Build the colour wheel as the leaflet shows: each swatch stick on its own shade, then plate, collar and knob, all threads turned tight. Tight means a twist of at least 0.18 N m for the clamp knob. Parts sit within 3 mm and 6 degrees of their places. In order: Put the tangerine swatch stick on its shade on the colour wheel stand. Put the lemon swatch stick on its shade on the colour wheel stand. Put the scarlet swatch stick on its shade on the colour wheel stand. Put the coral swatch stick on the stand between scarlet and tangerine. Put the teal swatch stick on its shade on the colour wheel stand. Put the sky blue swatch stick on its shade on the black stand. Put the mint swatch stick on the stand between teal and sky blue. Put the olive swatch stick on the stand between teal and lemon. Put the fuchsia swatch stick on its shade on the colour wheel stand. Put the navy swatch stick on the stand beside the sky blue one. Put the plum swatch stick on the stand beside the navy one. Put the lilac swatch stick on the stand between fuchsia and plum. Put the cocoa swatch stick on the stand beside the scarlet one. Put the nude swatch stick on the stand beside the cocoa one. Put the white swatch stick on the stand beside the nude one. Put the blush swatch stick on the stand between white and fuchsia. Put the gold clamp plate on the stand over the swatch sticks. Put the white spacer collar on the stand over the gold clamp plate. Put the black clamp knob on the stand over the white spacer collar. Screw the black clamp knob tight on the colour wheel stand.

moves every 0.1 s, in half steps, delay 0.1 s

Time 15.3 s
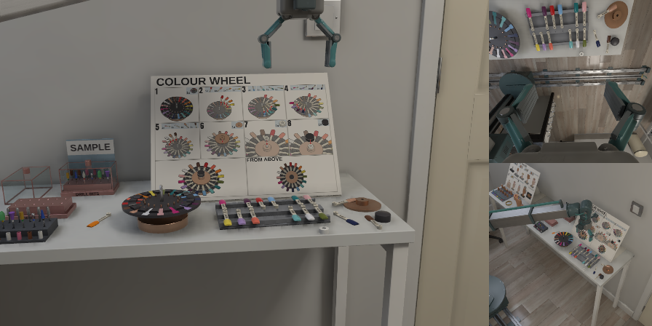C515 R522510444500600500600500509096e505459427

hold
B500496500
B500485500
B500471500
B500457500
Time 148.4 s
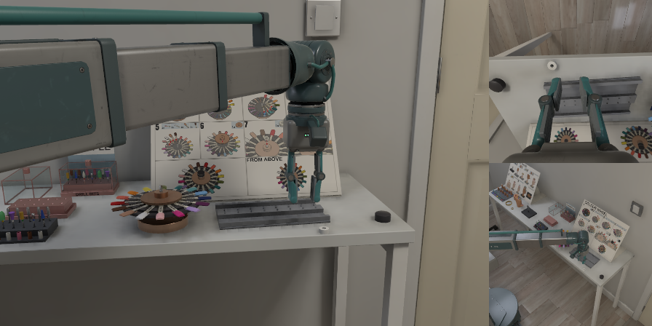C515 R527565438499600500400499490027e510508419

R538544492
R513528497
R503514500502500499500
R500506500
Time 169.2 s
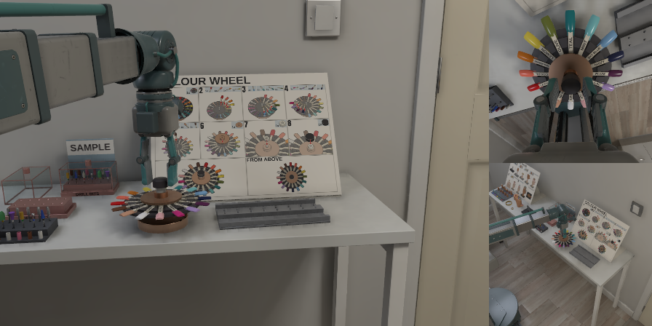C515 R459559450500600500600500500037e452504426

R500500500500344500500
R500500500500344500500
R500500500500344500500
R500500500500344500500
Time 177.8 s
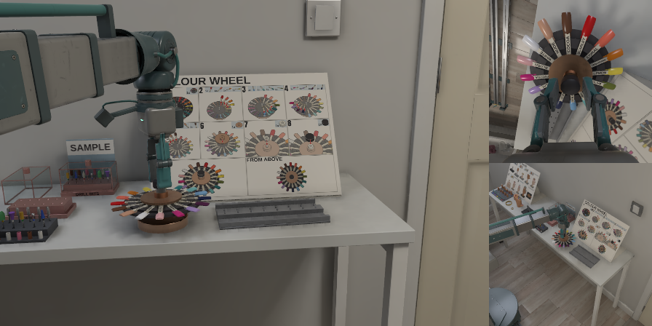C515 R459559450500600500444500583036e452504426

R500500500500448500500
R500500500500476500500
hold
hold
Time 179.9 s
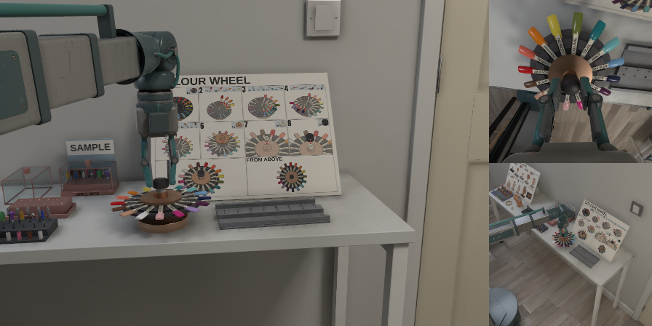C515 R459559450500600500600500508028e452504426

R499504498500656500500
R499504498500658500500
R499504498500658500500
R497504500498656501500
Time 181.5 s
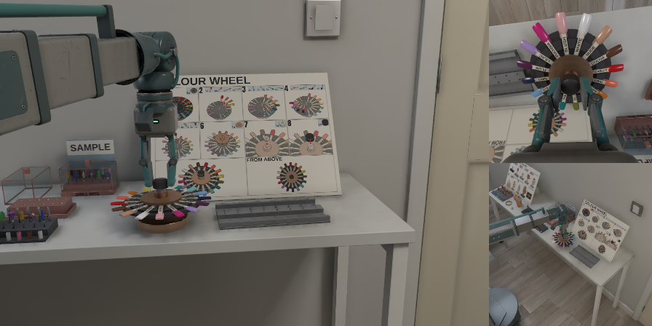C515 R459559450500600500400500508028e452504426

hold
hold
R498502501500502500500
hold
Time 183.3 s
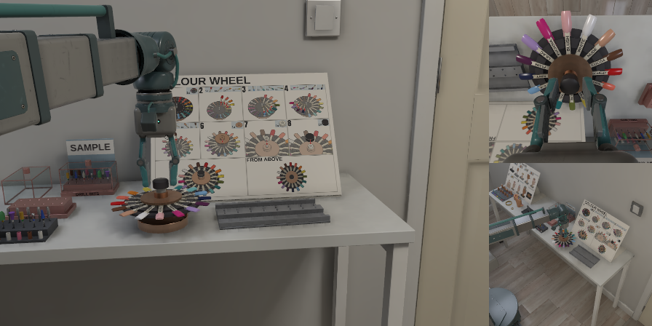C515 R459559450500600500404500470036e452504426

R500500500500346500500
R500500500500344500500
R500500500500344500500
R500500500500344500500
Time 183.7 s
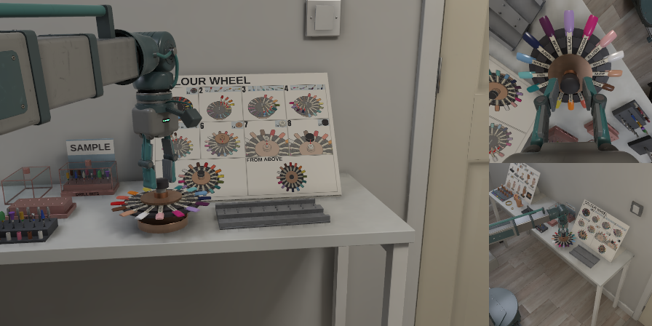C515 R459559450500600500460500408036e452504426

R500500500500344500500
R500500500500344500500
R500500500500344500500
R500500500500344500500
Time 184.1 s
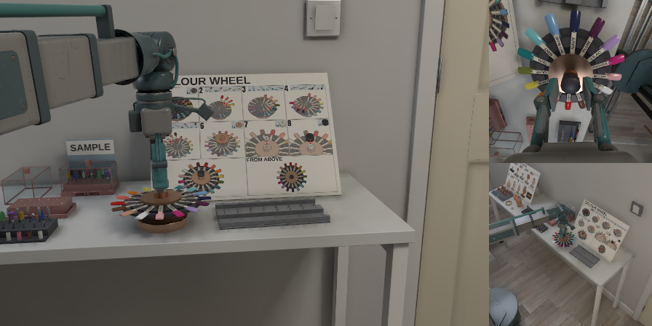C515 R459559450500600500535500407036e452504426

R500500500500344500500
R500500500500344500500
R500500500500344500500
R500500500500344500500
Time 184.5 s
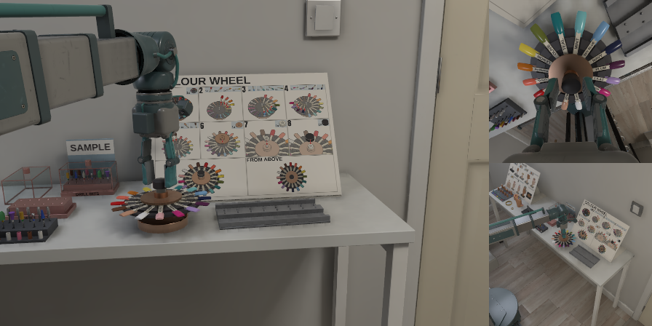C515 R459559450500600500598500478036e452504426

R500500500499344498500
R500500500499344498500
R500500500500344500500
R500500500500344500500
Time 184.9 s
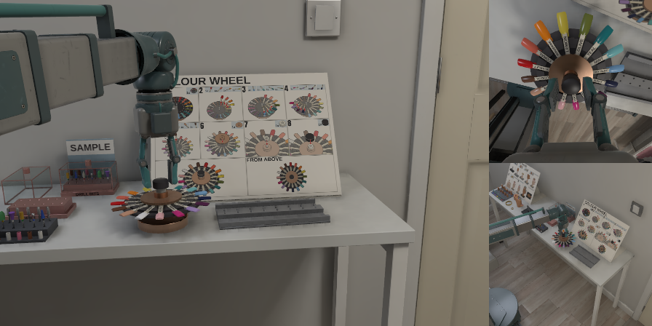C515 R459559450500600500579500561036e452504426

R500500500500344500500
R500500500500344500500
R500500500500344500500
R500500500500344500500
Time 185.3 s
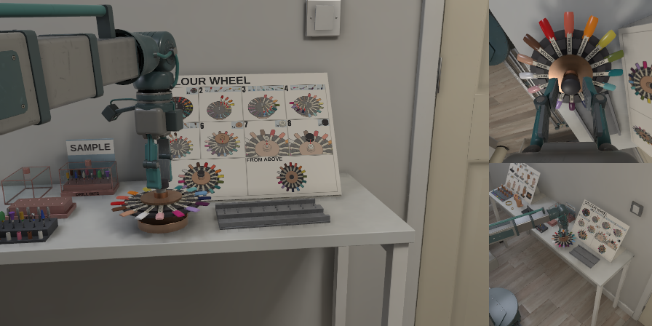C515 R459559450500600500503500600036e452504426

R500500500500354500500
R500500500500376500500
R500500500500410500481
R500500500500448500500
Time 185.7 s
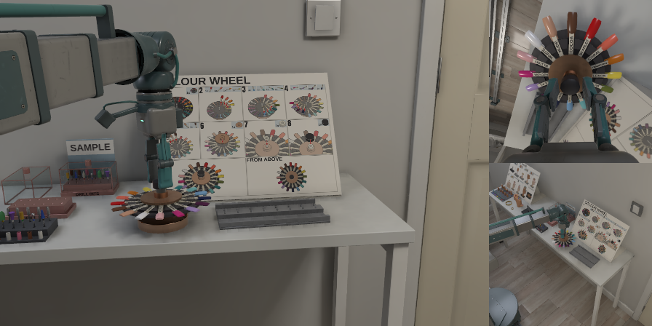C515 R459559450500600500432500573036e452504426

hold
hold
hold
hold
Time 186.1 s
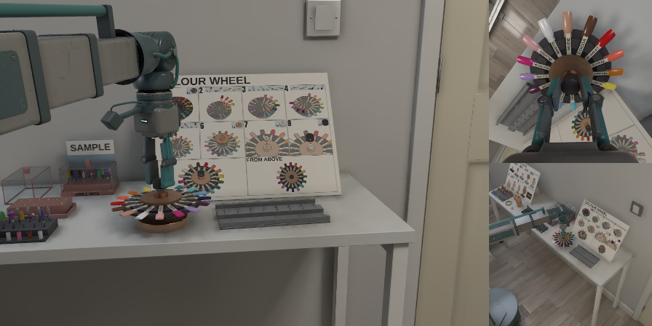C515 R459559450500600500421500562029e452504426

hold
hold
R498504501500526500500
R498506501500558500500
R498506501501598502500
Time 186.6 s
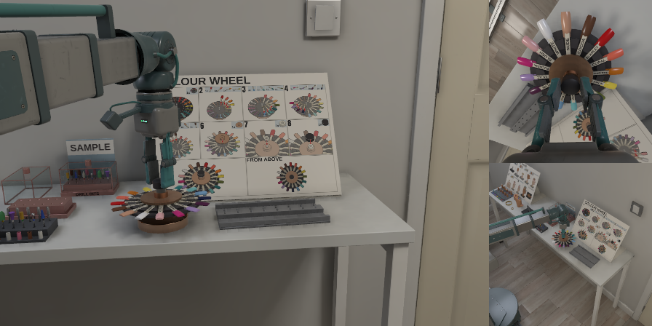C515 R459559450500600500429500570029e452504426

R500506500501626502500
R500506500500644500500
R500506500500654500500
R500506500500656500500
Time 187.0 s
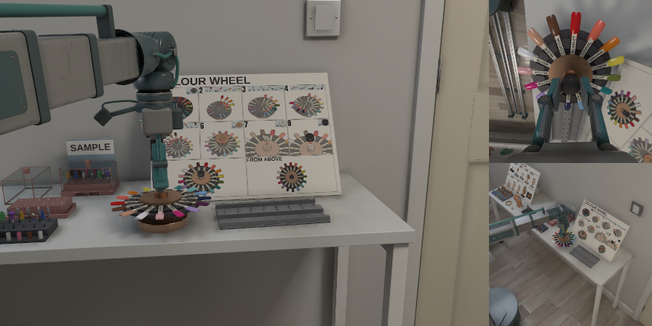C515 R459559450500600500484500599029e452504426

R500506500500658500500
R500506500500658500500
R500506500500658500500
R500506500500658500500
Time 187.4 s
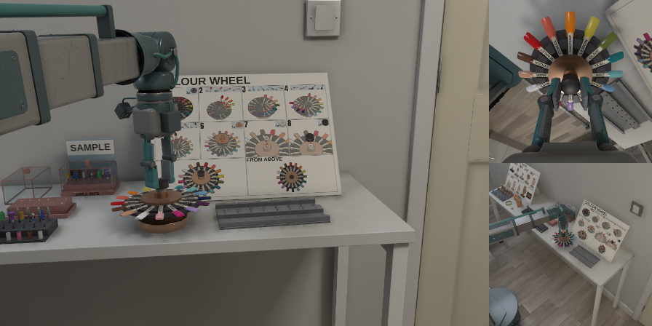C515 R459559450500600500566500575029e452504426

R499506498500658500500
R499506498500658500500
R499506498500658500500
R499506498500658500500
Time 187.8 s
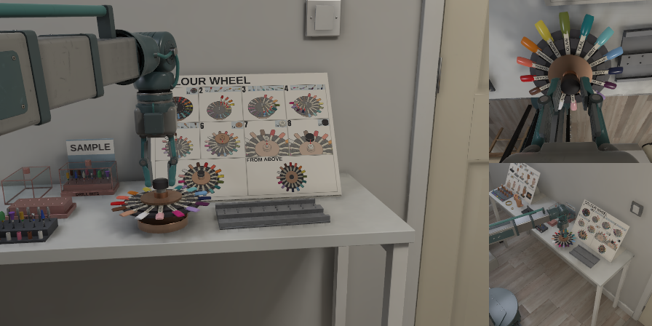C515 R459559450500600500599500486029e452504426

R499506498500658500500
R499506498500658500500
R499506498500658500500
R497506500500658500500
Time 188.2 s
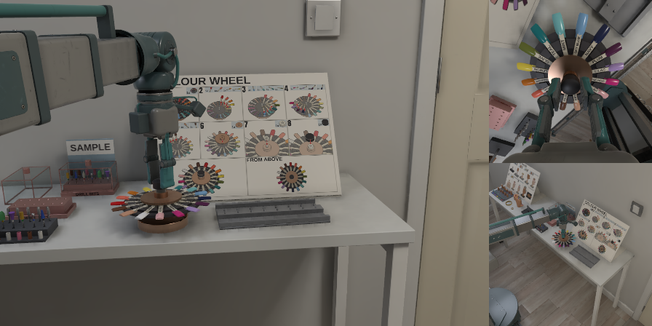C515 R459559450501600500553500415029e452504426

R497506500501658502500
R497506500501658502500
R497506500501658502500
R497506500501658502500
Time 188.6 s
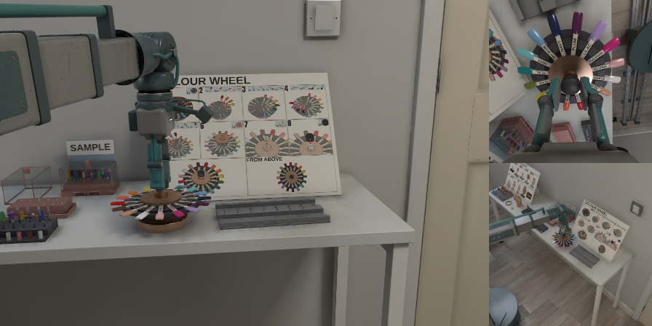C515 R459559450501600500468500405029e452504426

R497506500501658502500
R497506500500658500500
R498506501498656501500
R500504500498638501500
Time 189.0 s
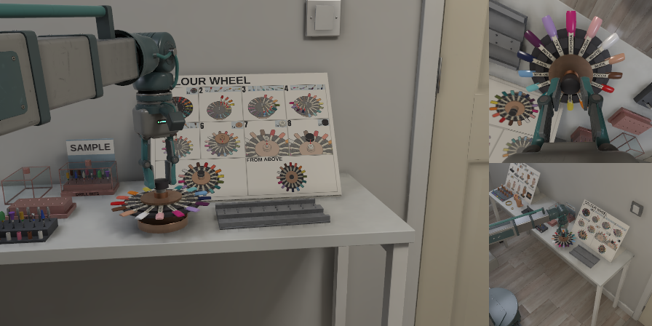C515 R459560450500600500407500463029e452504426

R499504498500612500500
R499504498500572500500
hold
hold
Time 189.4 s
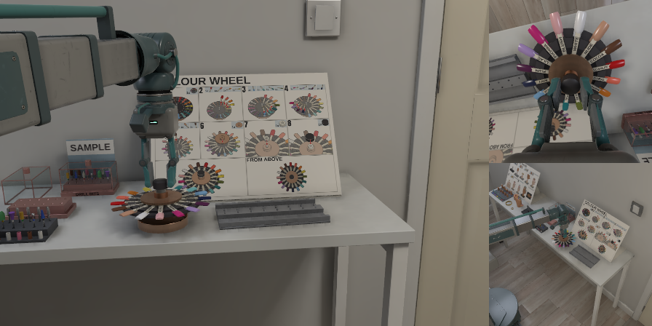C515 R459560450500600500401500511028e452504426

R499504498500508500500
hold
hold
hold
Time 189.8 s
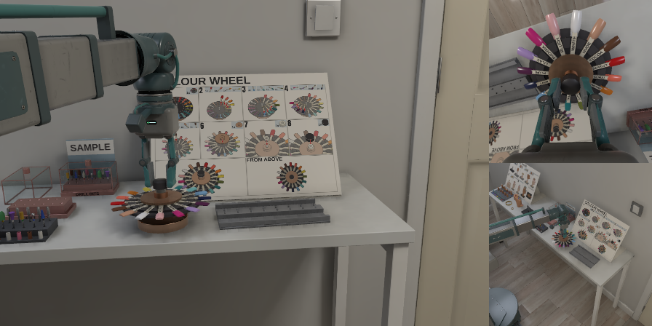C515 R459560450500600500401500513028e452504426

R499504498500502500514
hold
hold
R500500500
R500492500500500500540
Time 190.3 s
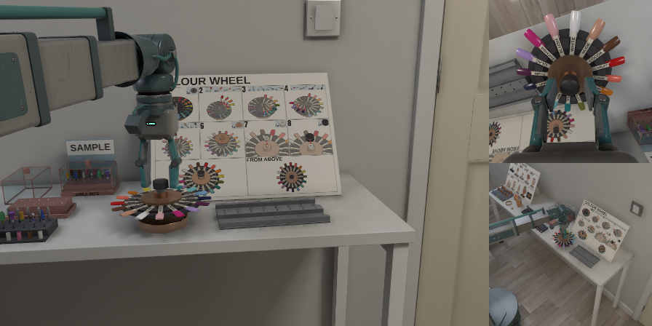C515 R459560450500600500401500514042e452505426

R500480500500500500540
R499452498500500500540
R502420496500500500537
R501394489
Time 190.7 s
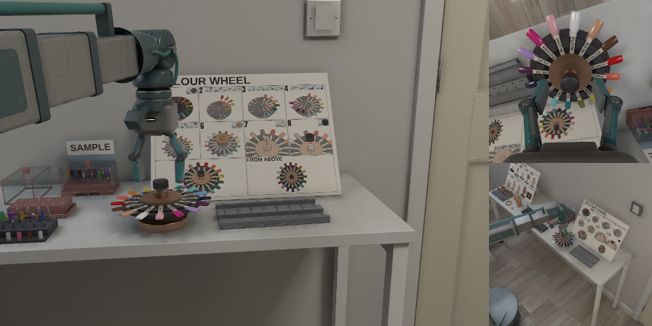C515 R459557450500600500401500514072e452502426

R504380479
R501392473
R503416475
R500448482498500501500
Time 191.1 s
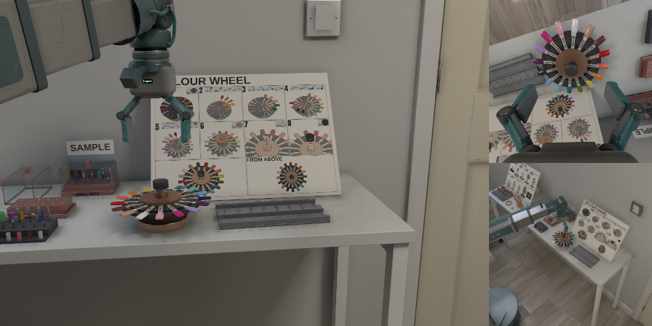C515 R459537447500600500401500514096e452484423

hold
hold
R502496499
hold
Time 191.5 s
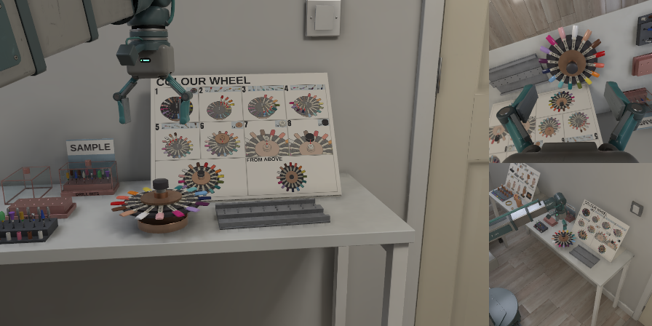C515 R459533445500600500401500514096e452482422

hold
R500500500
hold
hold
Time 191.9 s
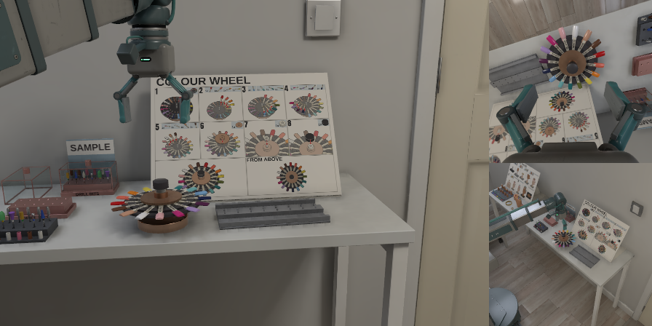C515 R459532445500600500401500514096e452481422

hold
hold
hold
hold
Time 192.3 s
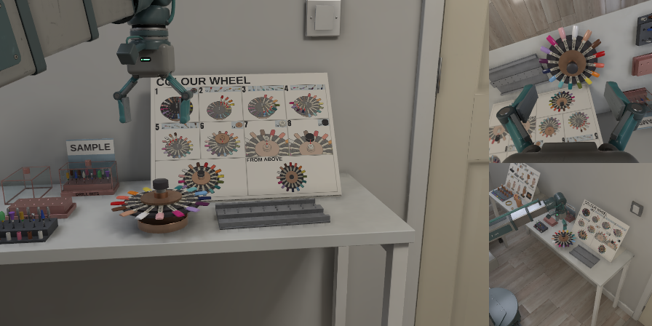C515 R459532445500600500401500514096e452481422

done
